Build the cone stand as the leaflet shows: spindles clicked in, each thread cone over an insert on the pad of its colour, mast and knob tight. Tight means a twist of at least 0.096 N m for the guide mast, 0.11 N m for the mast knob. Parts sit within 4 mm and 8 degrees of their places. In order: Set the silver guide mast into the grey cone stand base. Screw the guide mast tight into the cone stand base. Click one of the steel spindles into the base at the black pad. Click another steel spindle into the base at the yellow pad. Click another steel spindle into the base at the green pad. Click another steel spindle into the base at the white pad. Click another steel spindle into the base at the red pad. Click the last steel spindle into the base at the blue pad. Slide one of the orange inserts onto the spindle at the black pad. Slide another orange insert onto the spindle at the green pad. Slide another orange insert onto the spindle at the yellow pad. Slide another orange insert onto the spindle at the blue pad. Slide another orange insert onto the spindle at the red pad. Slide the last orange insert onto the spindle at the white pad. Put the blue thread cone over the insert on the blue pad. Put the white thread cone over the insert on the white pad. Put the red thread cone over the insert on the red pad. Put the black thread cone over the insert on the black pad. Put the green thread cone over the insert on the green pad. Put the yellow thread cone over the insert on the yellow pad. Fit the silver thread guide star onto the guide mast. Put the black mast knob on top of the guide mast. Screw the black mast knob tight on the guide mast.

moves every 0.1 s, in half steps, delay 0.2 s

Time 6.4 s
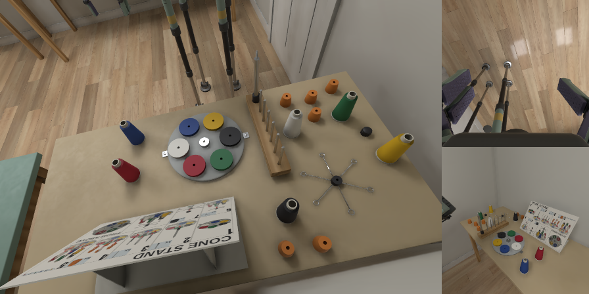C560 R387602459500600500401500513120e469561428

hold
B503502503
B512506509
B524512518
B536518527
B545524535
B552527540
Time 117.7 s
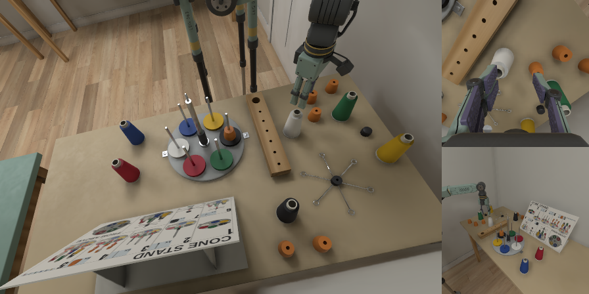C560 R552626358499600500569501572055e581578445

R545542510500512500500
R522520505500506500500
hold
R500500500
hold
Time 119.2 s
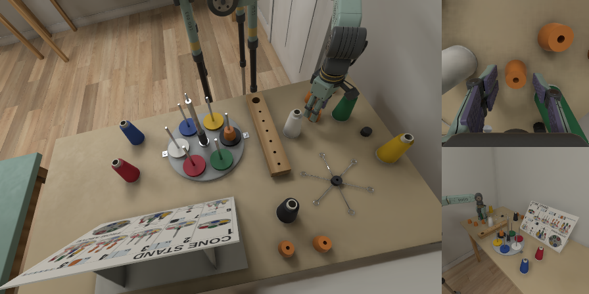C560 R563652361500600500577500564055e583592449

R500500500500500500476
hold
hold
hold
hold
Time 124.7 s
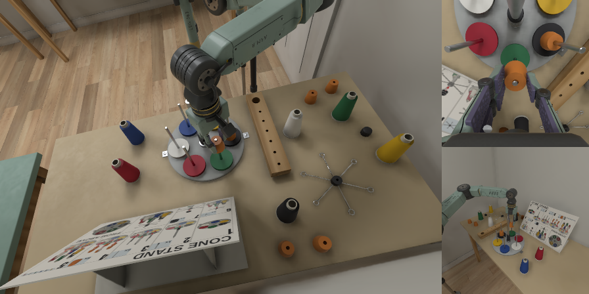C560 R481630325500600500577500564033e547571387

R500552500
R500542500
R500530500
R500522500
R500516500
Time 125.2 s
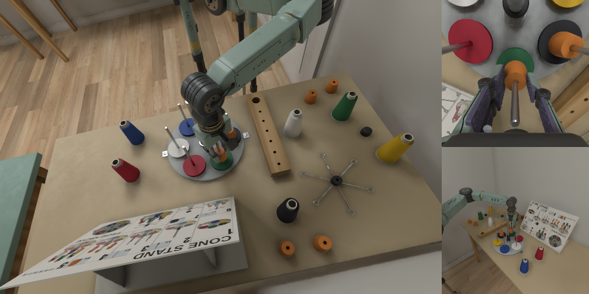C560 R481644325500600500577500564033e548577385

R500508500
hold
hold
R500502500500500500515
hold
hold
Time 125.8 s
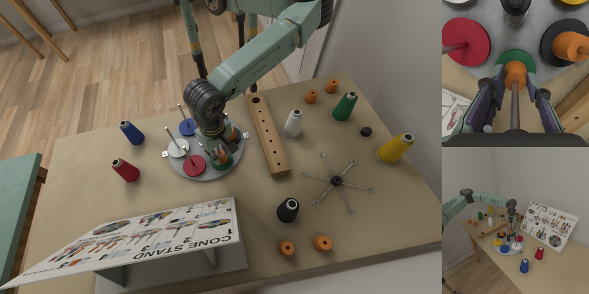C560 R481647325500600500577500564033e548578385

hold
hold
hold
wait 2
R500476500
R500448500
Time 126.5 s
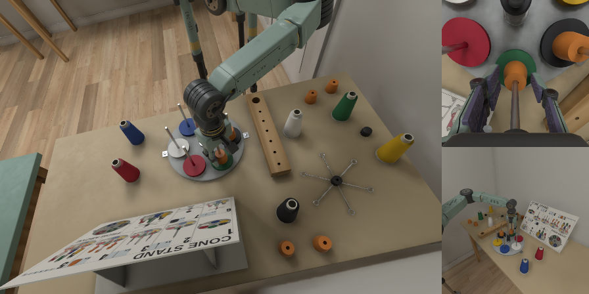C560 R481647325500600500577500564048e548578385

R502422501
R502408501502500501500e495464509
R505392503504498502500e494460511
R511384508
R525390517
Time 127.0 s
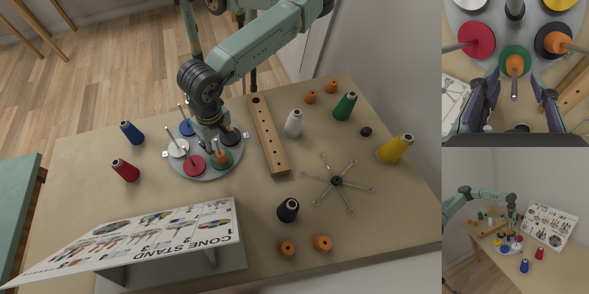C560 R481630325499600501577500564048e547569387

R541418529500502500503
R568456543
R590488556499502497500
R602510567
R604520568
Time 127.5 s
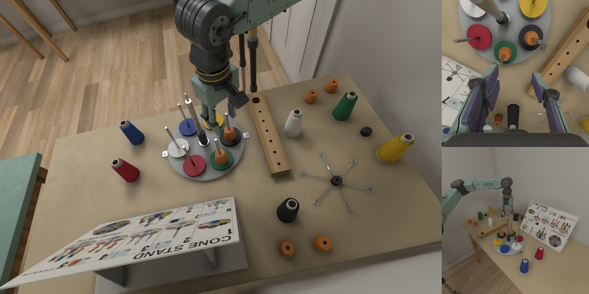C560 R493608332499600501577501564051e556561400

R604526568e569530593
R606530569
R606534569502500501503
R604536568
R601540566
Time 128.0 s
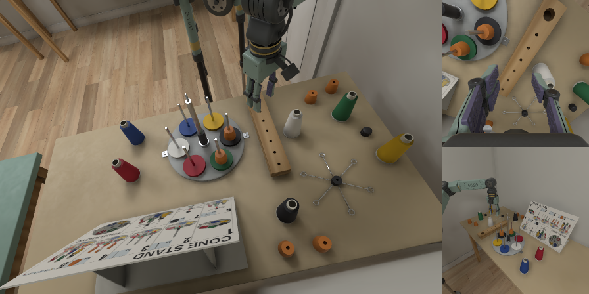C560 R521614351499600500577501563051e574568427

R601546566
R599550565501500498500
R595552564
R592552562
R589550558
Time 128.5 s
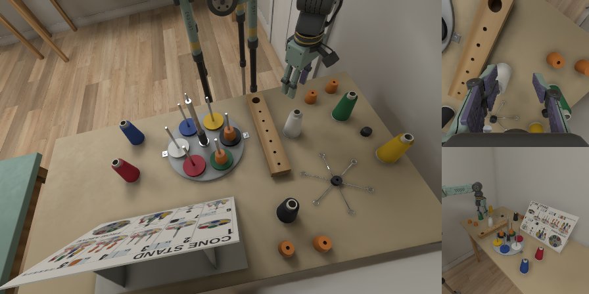C560 R547626368499600500577501563054e581578454

R572540547e500536565
R549526532
R525514517
hold
R500500500
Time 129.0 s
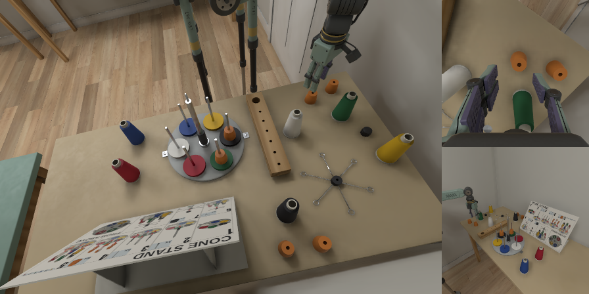C560 R566636380499600500577501563054e581586469

hold
R500502500
R497522501
R495544502
R495556502
R497556501
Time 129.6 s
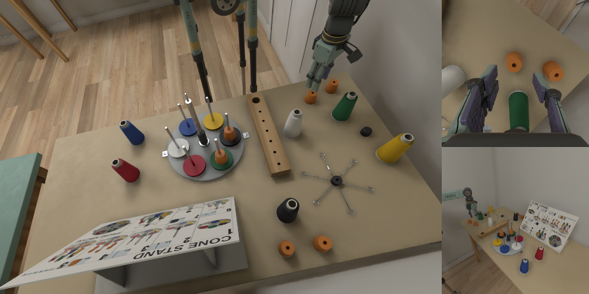C560 R566639381500600500577500563054e581588469

R498550499
R500540500
R498522499
hold
R500500500
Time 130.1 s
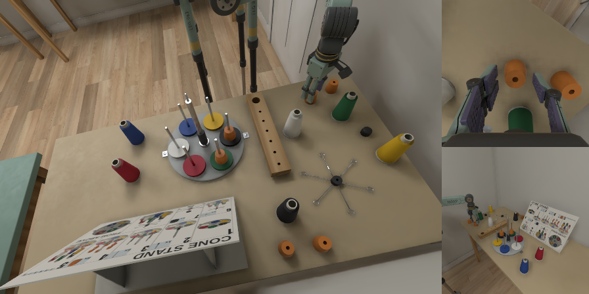C560 R565652381500600500577500563054e581593470

R500500500500500500476
hold
hold
hold
hold
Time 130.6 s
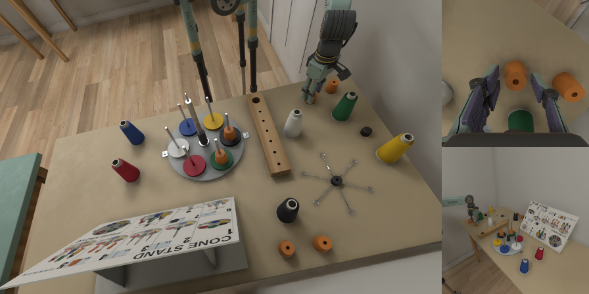C560 R565652381500600500577500563041e581593470

hold
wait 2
R500486500
R498468499
R488440498
R471422496
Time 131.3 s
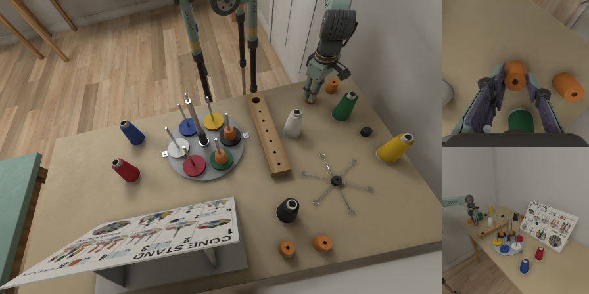C560 R565650381500600500577500563033e581592470

R442412490
R416412483
R402422480e498454443
R394426478
R393432480
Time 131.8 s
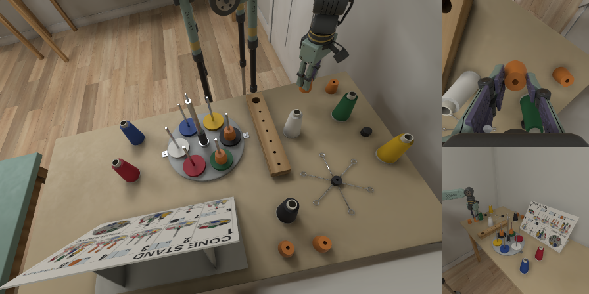C560 R551629378500600500577500563033e581579461

R391432479
R390434478
R390436478
R383442477
R383454477e459454411
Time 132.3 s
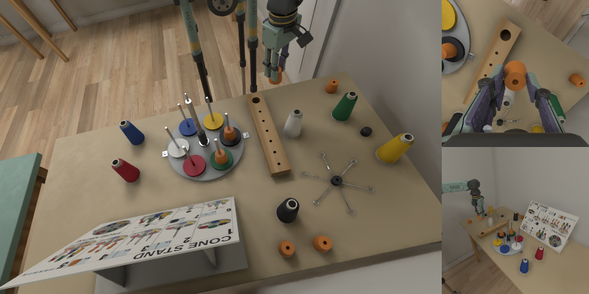C560 R522611373500600500577500563033e576563441

R376464478e456478391
R379480477e452492389
R378500479e446508384
R382518479e440506394
R415540485e457516423
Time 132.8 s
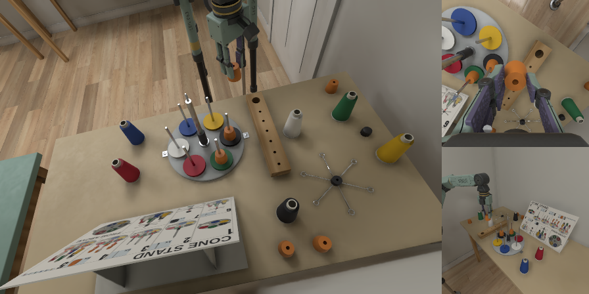C560 R491602367500600501577499563033e563557413

R448552491e480544440
R480548496e498548465
R495536497e503528486
R500518500
R500506500
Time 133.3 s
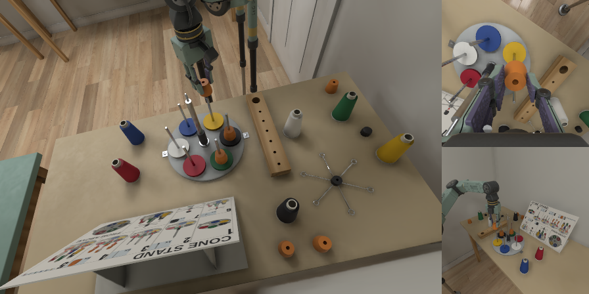C560 R475612364500600501577500563033e557564400

hold
hold
R501500498
R502502496
R501504498
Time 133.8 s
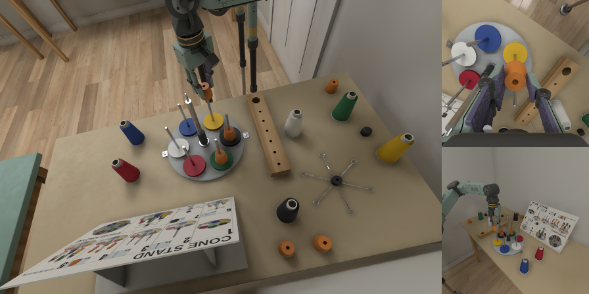C560 R475613364500600500577500563033e557564400

R500506500
R500508500
R500510500
R500512500
R500512500
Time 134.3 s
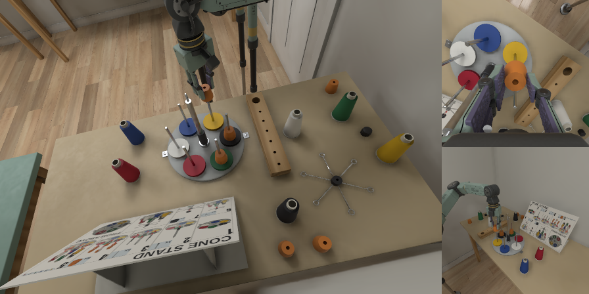C560 R475615364500600500577500563033e557565399

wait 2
R500500500
hold
R500504500
R500524500
R500544500
